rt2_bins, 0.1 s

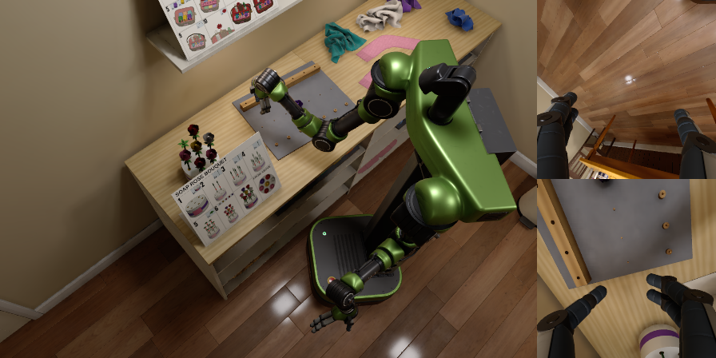R 480 -494 991, 0 2 -100, -35 94 2, 53, tips 0 -36 145, 12 35 147, -12 35 146. L 281 427 804, 33 34 -88, -94 6 -33, 126, tips 0 75 145, 12 -74 147, -12 -74 147. Base. Camera 546 596 2367, -4 -46 -88, -100 8 1

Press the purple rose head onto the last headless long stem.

0 113 120 121 128 128 125 147 128 128 128 128 128 128 128 128 128 128 128 128 128 128 128 0 128 128 128 128 128 128 128 128 128 128 128 128
